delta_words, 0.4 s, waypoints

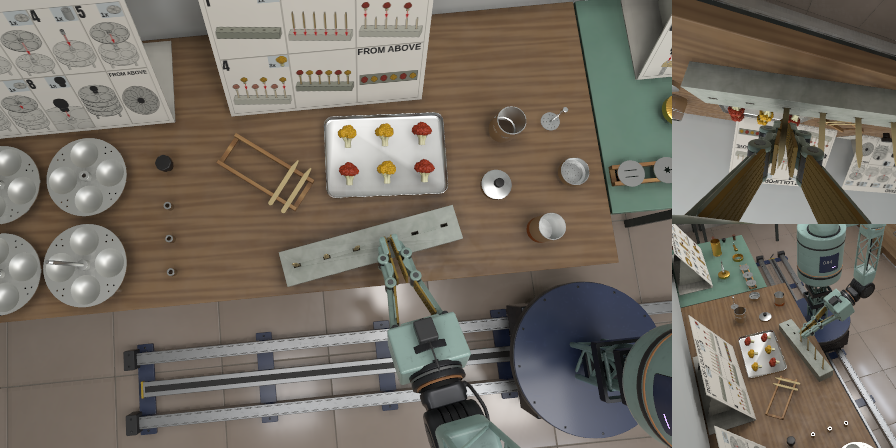R 104 896 71, -24 42 87, -96 0 -26, 9. Base. Camera 1807, 0 99 13, 100 0 0

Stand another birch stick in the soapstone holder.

R down 13 near 1 tipaway 0 close 3 B500500500
